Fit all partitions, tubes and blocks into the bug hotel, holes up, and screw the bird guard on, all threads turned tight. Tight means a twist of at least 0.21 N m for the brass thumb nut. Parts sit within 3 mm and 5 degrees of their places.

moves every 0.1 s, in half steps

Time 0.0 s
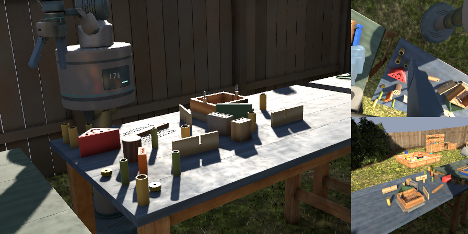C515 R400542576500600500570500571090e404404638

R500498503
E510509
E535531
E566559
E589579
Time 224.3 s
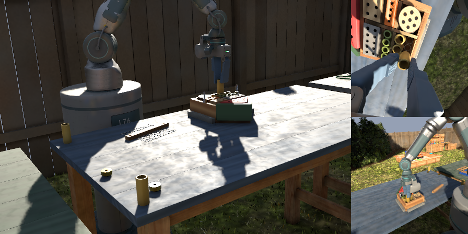C515 R540575649499600501445499584026e473443648

R501506503
R502506504
R501506503
R501506503
R501506503500500500500
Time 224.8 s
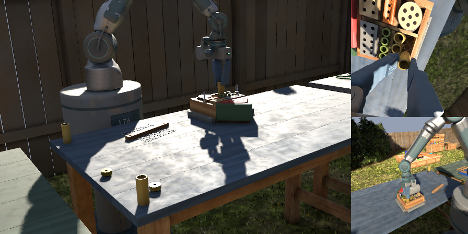C515 R541578650499600501445499584026e475444648

R502506504
R502506504
R501506503
R501506503
R501506503
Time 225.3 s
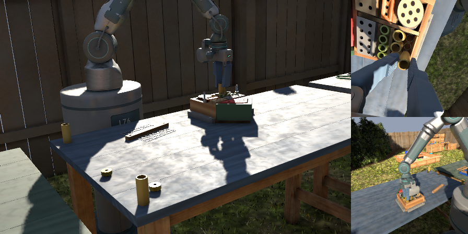C515 R542580651499600501445499584026e477445649

R501506503
R501506503
R501506503
R501508503
R501508503
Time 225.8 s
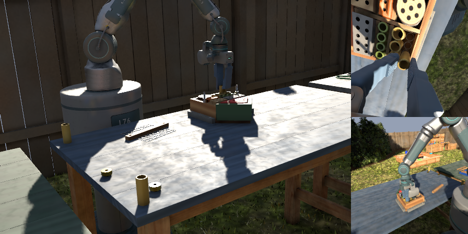C515 R543582651499600500445499584026e479447649

R499508502
R497506501
R498506499
R498504499
hold
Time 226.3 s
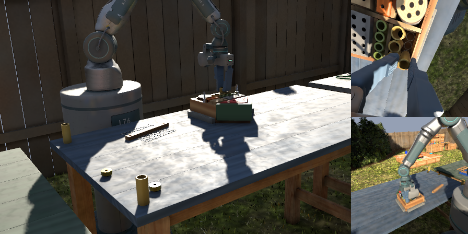C515 R543585651499600501445499584026e481448649

R497498501
hold
hold
R497496501500500500510
R497496501500500500506
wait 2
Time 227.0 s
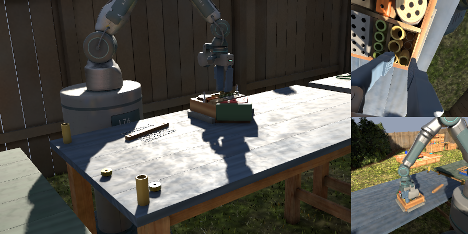C515 R543584652499600501445499584035e481448649

hold
hold
hold
R496476499
R495454497
R486444481
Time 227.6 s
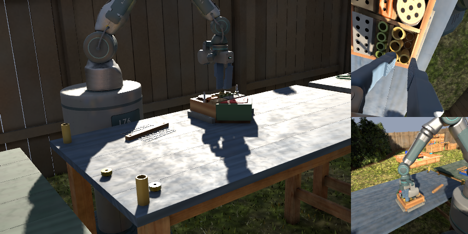C515 R543580651499600501445499584032e478446649

R476450460500500500508
R462460431
R447468410
R434478393
R427484389
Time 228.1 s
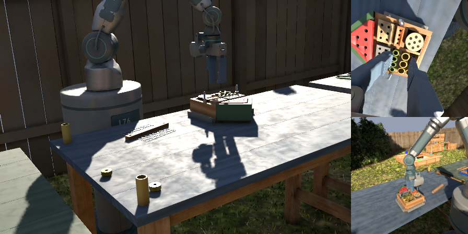C515 R533571633499600501445499584040e466439642

R422490390
R417496394
R410498397
R405498401
R400498405
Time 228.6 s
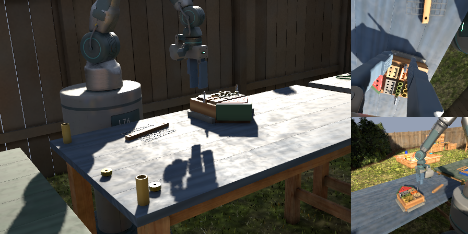C515 R512570607500600502445498584040e454435632

R397498410
R394498414
R389498421
R385500428
R381500433
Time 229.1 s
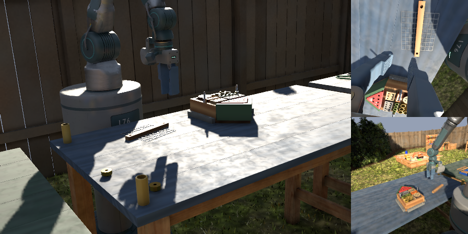C515 R485570586500600502445499584040e441432627

R379498441496500502500
R375498446
R372500453
R369500458
R368498467
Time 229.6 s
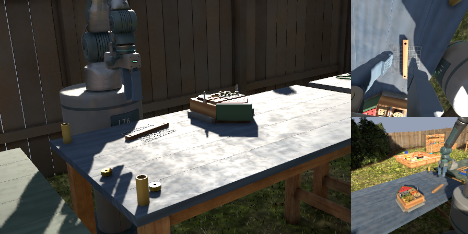C515 R454570572501600501445500584040e430431626

R366498473
R365500479
R366502485
R367506490
R371512495
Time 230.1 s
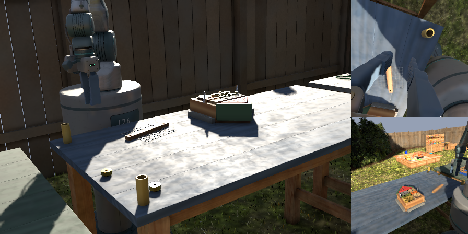C515 R420571567501600500445500584040e420431625

R386518498
R407522503
R436524503
R459526504
R479524503499500502500
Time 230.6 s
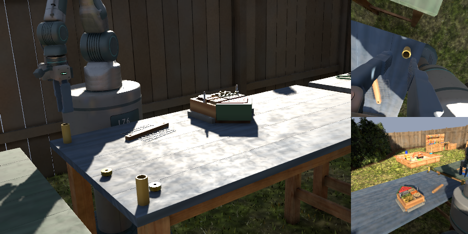C515 R399577566500600500445500584040e413433618

R492520502
R499512502
R501508503
hold
R499500502
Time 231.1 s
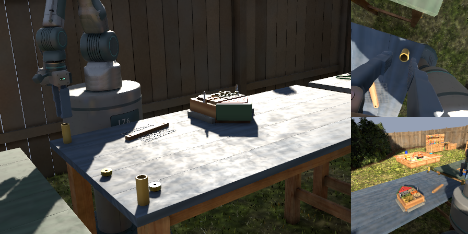C515 R398580567500600500445500584040e411434614

R499498502
hold
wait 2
R502498504
hold
R502498504
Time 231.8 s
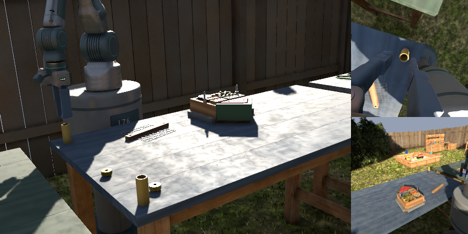C515 R399581567500600500445500584040e411434614

hold
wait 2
R499510502
R499524502
R499536502
R499540502
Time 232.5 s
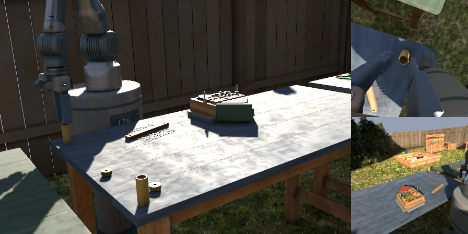C515 R398586567500600500445500584040e410436610

R501536503
R501526503
R502512501
R503502499
hold
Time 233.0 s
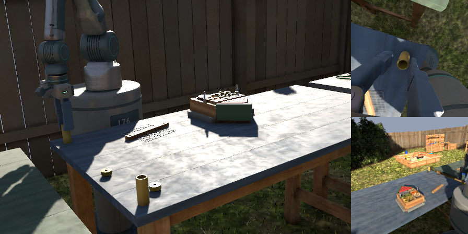C515 R399591566500600500445500584040e408439603

hold
hold
R499498502500500500460
hold
hold
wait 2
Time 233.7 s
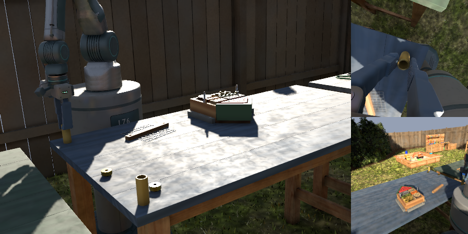C515 R399591566500600500445500584027e408439603

hold
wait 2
R501478503
R503456502
R511428502
R518412502
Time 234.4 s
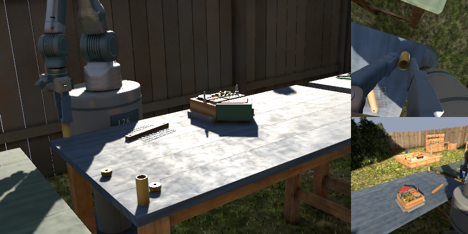C515 R400584566500600500445500584027e411435611

R535404502
R555408501
R578420502
R596434504
R615450507
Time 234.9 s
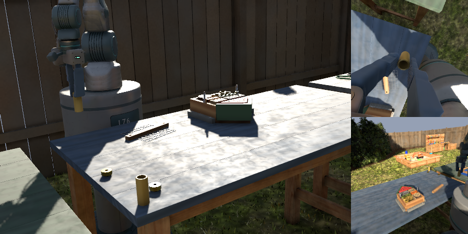C515 R415562566499600500445500584027e419429633

R626464512
R634480519
R635492525
R636498530
R634498537502500497500
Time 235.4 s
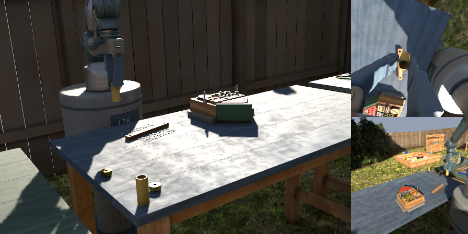C515 R448557570498600499445499584027e424429637

R630498546
R629500552
R626500560
R622500566
R617500573
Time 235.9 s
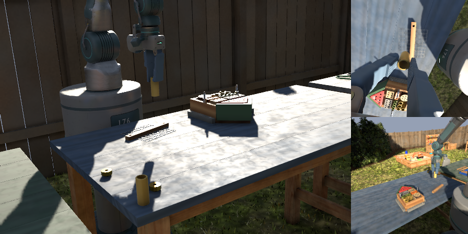C515 R480557583498600500445499584027e432429636

R613500580
R608500586
R604500593
R599500597
R594500601
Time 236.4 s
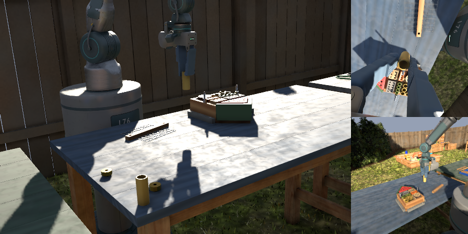C515 R507557605499600500445500584027e442431637

R588502606
R583504610
R578510614
R572516613
R558526601
